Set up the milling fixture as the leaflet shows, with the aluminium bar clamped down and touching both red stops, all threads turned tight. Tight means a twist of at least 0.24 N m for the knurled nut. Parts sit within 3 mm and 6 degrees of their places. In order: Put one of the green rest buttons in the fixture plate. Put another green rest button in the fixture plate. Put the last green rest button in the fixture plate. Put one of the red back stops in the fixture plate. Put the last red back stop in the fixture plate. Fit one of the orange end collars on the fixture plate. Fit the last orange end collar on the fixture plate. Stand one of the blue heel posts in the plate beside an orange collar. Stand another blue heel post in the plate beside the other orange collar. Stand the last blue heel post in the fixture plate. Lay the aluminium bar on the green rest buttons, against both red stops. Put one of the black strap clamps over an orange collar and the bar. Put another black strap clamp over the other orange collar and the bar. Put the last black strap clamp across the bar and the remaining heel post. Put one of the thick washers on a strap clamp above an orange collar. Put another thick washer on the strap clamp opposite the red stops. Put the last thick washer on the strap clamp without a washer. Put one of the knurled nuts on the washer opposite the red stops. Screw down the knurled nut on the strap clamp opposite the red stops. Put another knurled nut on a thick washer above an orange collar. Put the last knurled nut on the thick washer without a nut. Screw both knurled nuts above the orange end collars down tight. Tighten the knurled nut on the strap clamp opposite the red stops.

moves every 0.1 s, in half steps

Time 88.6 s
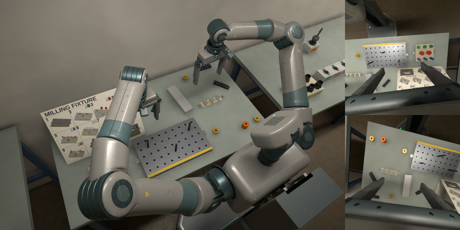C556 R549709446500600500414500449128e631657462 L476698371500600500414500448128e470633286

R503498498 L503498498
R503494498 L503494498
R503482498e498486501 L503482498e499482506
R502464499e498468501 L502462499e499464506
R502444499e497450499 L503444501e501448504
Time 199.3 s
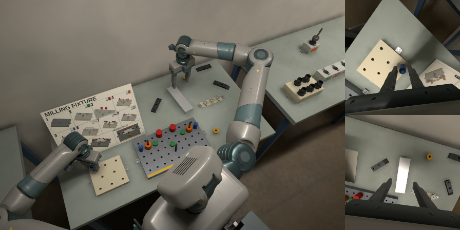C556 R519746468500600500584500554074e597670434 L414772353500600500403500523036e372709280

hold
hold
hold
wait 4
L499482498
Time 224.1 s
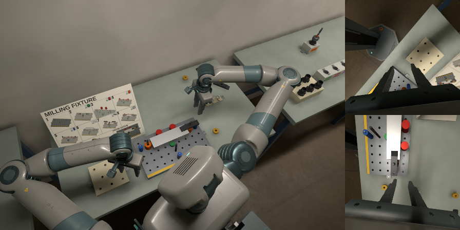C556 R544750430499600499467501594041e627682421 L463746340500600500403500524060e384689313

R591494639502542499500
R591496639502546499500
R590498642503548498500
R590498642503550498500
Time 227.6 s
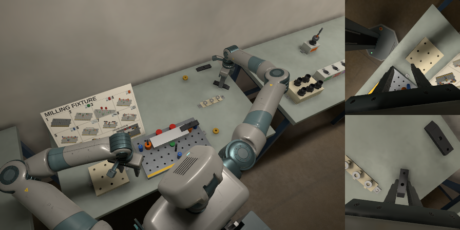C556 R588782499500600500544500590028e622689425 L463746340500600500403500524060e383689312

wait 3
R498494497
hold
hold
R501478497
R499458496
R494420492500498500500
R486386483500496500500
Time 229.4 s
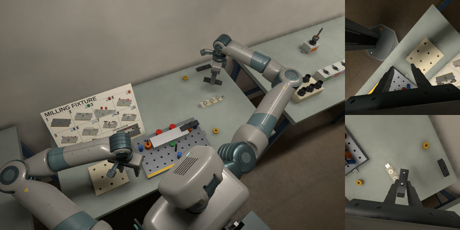C556 R563748474501600501523499597028e629683419 L463746340500600500403500523060e383689312

R379496367498466501500
R379498367498464501500
R379498367498464501500e438470537
R377498366498464501500e429460541
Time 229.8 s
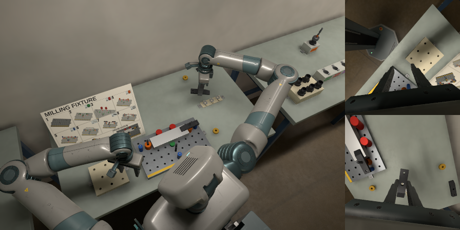C556 R544748453501600501504499600028e623680423 L463746340500600500403500524060e383689312

R377498366498464501500e410456546
R377498366497464502500e397454547
R378498365496466501500e381454549
R379498367497466499500e368454547
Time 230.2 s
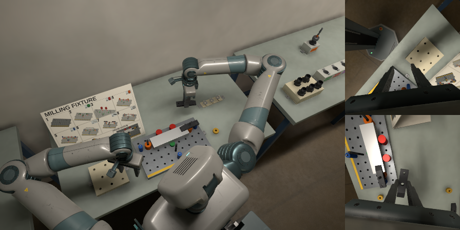C556 R524748433500600501484499599028e608673431 L463746340500600500403500523060e384689312

R379498367498468501500e355454542
R379498367498470501500e341460536
R380500364498472501500e329460528
R378500365498474501500e316462517
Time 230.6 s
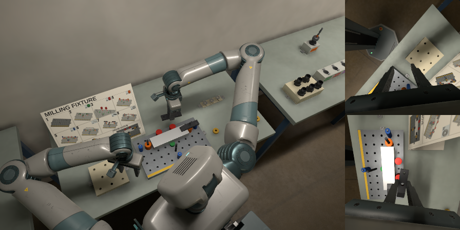C556 R504748413500600501467499595028e584666437 L463746340500600500403500523060e384689313

R378502365498476501500e311468506
R383504369497480499500e314476495
R395506383e332486487
R414512401e358496482
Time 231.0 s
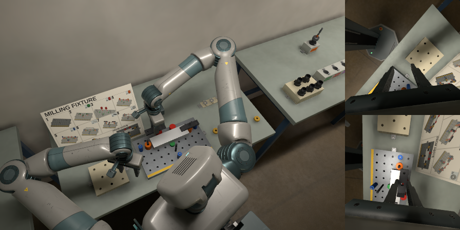C556 R485749393501600501457500590028e553660437 L463746340500600500403500524060e384689313

R444520434498498501500e405508487
R472526461e445516493
R491524482e479516502
R498516494e491514501
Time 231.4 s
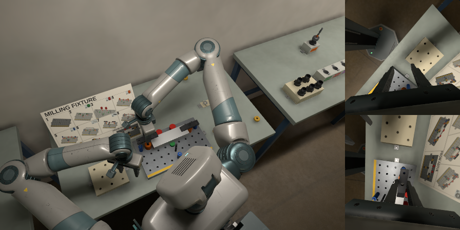C556 R478753385501600500456500590028e541662435 L463746340500600500403500524060e384689313

Re499506503
L501498497
hold
hold
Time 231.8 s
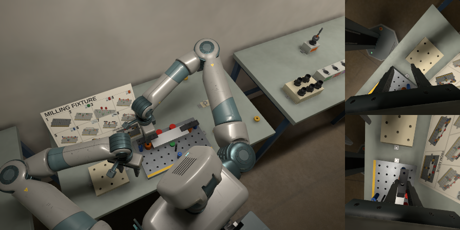C556 R478754385500600500456500590028e541662435 L463746340500600500403500523060e384689313

R501498497
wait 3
R502498499
R503500498
hold
hold
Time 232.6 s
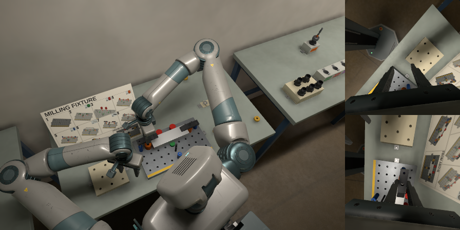C556 R478754385500600500456500590028e541663436 L463746340500600500403500523060e384689313

R501496497
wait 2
R501502497
R501508497
R502512499
R502516499
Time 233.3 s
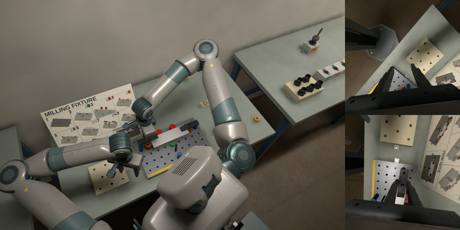C556 R478755385500600500456500590028e540663436 L463746340500600500403500523060e384689313

R502528499
R501540497
R501544497
R501540497
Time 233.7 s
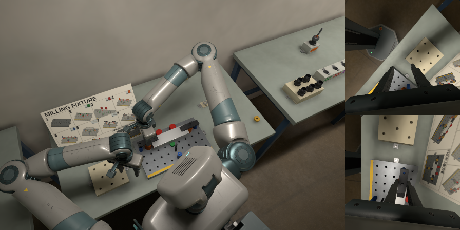C556 R478761385501600500456500590028e539668436 L463746340500600500403500523060e384689313

R501526497
R501514497
hold
R502500499
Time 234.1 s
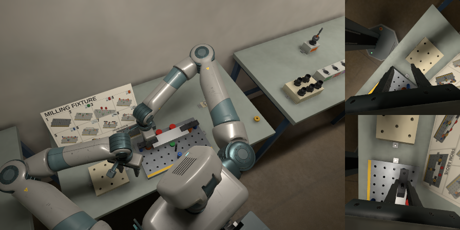C556 R478765385500600500456500590028e538670437 L463746340500600500403500523060e384689313

hold
hold
R502502499500500500510
hold
hold
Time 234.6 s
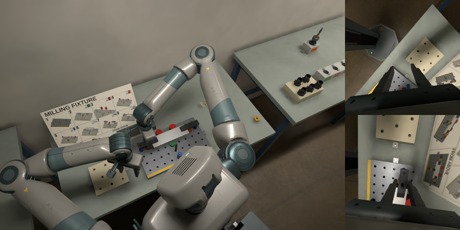C556 R478765385500600500456500590038e539671437 L463746340500600500403500524060e384689313

hold
R501488497e498490497
R501474497e502478496
R501444497500500500510
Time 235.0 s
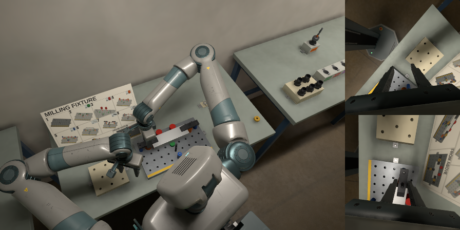C556 R478763385500600500456500590038e539669437 L463746340500600500403500523060e384689313

R501408497
R501384497500500500515
R501378497e529428486
R502406496e520444487
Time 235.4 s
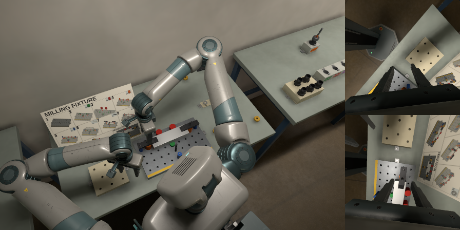C556 R478746385500600500456500590060e543659435 L463746340500600500403500524060e384689313

hold
R501482497
R499500498
R499504498
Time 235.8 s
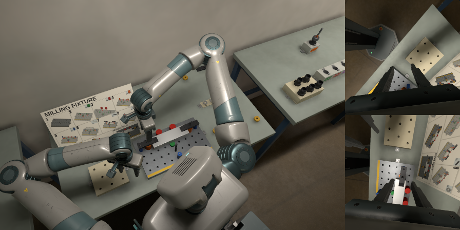C556 R478742385500600500456500590060e544655434 L463746340500600500403500524060e384689313

hold
hold
hold
B500497498
B500486492
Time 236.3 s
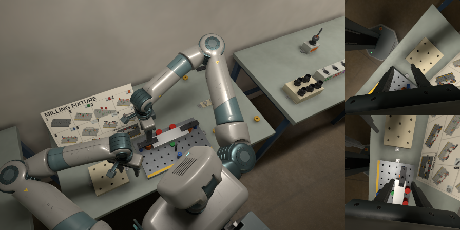C556 R478742384500600500456500590060e544655434 L463746340500600500403500524060e384689313

B501471484
B501456475
B501445469
B501439465
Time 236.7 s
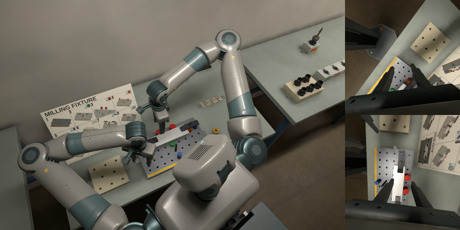C556 R493742396501600500461500592060e567655444 L475746352501600500404501529060e399689334

B501439465
B500444468
B500453473
B501465479
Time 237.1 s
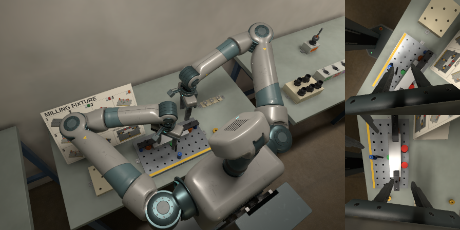C556 R526743417500600500470500596060e598655455 L504746375500600500408500539060e421689361

B501480488
hold
hold
hold
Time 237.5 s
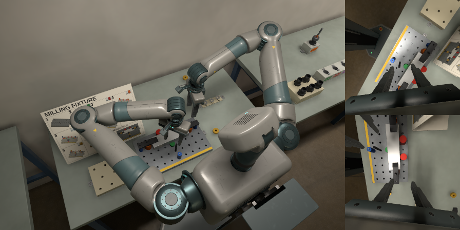C556 R532743420500600500473500596060e605655457 L509746379500600500409500540060e426689366

hold
hold
hold
R502500499
